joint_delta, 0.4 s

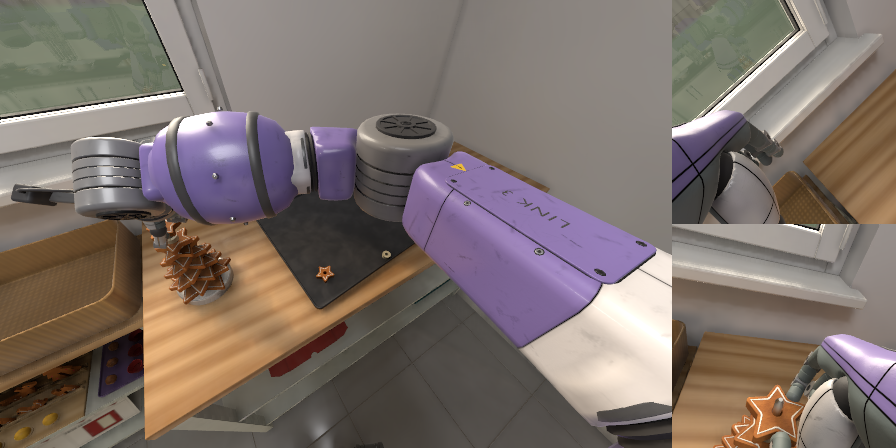R joints 107 -11 -90 83 48 -77 103, 460 265 189, -1 32 -95, 100 3 0, 18, tips 17 24 107, 17 69 108, 6 45 65, -10 42 58. L joints 91 87 -41 105 80 -86 26, 441 447 345, 0 -1 -100, -99 -17 0, 96, tips 15 12 123, 21 -106 124, 4 -106 125, -13 -107 122. Torso joints 478. Base. Camera 142 -10 507, 68 -9 -73, -13 -99 0

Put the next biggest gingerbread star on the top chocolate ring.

R482500487497481510507501t500499500i500501500m500500500r500500500
